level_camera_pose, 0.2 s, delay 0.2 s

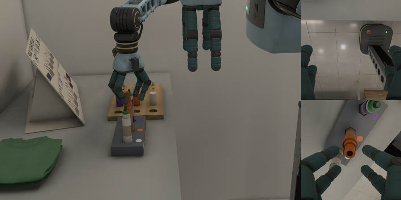R -75 411 1083, 0 100 0, 87 0 50, 34, tips 18 -25 131, 19 25 131, -19 24 131, -19 -24 131. L 80 183 685, 0 100 0, 2 0 100, 112, tips 19 66 131, 19 -66 131, -19 -66 131, -19 66 131. Base. Camera 560, -2 37 93, 100 4 0
R481603521500600500587500550034t500500500i500500500m500500500r500500500 L520546421500600500502500600112t500500500i500500500m500500500r500500500 B500500500

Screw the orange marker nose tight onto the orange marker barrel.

R483603525500600500492500600033r500500499
